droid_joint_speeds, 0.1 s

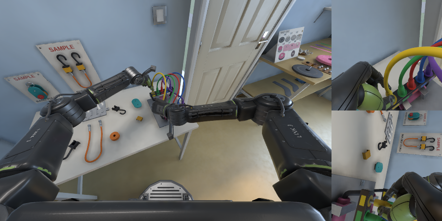R joints 78 24 -102 111 13 -57 20, 517 20 916, 74 -19 -65, 24 97 -1, 3, tips 17 33 125, 16 59 126, 7 45 63, -10 43 56, -22 42 51. L joints 73 25 -77 67 52 -50 67, 687 89 924, 9 -38 -92, -98 -19 -2, 2, tips 16 -34 123, 16 -58 125, 7 -45 63, -10 -43 56, -22 -42 51. Torso joints 428. Base. Head 0 50. Camera 102 0 1393, 64 0 -77, 0 -100 0

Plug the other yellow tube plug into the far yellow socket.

[-0.03, 0.00, -0.01, -0.03, -0.04, 0.02, 0.01, 1.00, 0.000, 0.000, 0.000, 0.000, 0.000, 0.000, 0.000, 0.000, 0.000, 0.000, 0.000, 0.000, 0.000, 0.000, 0.000, -0.04, -0.02, 0.00, -0.04, -0.02, 0.05, -0.01, 1.00, 0.000, 0.000, 0.000, 0.000, 0.000, 0.000, 0.000, 0.000, 0.000, 0.000, 0.000, 0.000, 0.000, 0.000, 0.000, 0.000, 0.000, 0.000, 0.00, 0.00, 0.00]
